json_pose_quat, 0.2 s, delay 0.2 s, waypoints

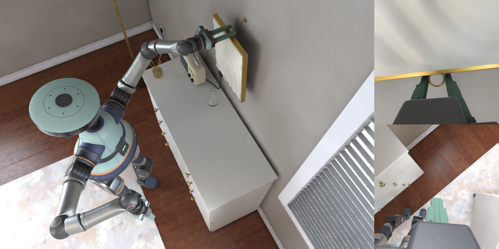R 446 -289 307, 25 1 -97, 0 -100 -1, 0. L 554 533 710, 71 70 -1, -70 71 1, 31. Camera 785 -462 1710, -22 42 -88, 94 35 -7
{"right": {"position": [0.446, -0.289, 0.307], "rotation": [0.004, -0.992, 0.002, -0.128], "gripper": 0.000}, "left": {"position": [0.554, 0.533, 0.710], "rotation": [0.652, -0.267, 0.657, 0.269], "gripper": 0.031}}

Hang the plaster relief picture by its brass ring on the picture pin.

{"right": {"gripper": 0.001}, "left": {"position": [0.555, 0.544, 0.712], "rotation": [0.654, -0.266, 0.655, 0.269], "gripper": 0.000}}
